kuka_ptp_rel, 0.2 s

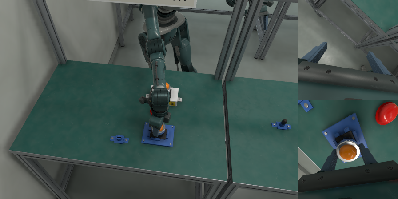R joints 60 28 30 34 -14 -97 -67, 526 -571 62, -1 -1 -100, -47 89 0, 59. L joints 21 40 -12 128 -134 98 17, 449 237 149, 49 -18 -85, -35 -94 0, 110. Torso joints 444. Base. Camera 928 -959 943, -48 40 -78, 65 76 -1

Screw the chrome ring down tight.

R: PTP_REL {A1 0.77, A2 -0.54, A3 2.76, A4 -0.73, A5 -2.89, A6 0.52, A7 22.92}
R: GRIP(53.7)
